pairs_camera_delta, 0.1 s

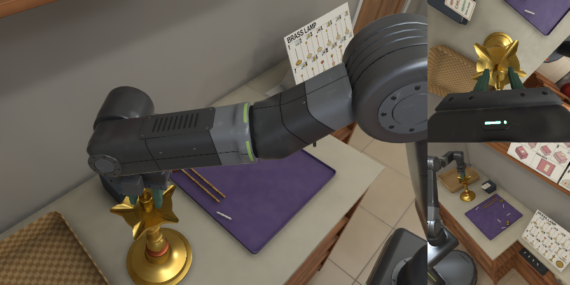R -137 115 675, -1 69 72, 99 12 -10, 41. Base. Camera 835, 1 -69 -72

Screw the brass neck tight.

position x=+0 y=+0 z=+0 rotation rx=+0.2 ry=-14.3 rz=-14.5
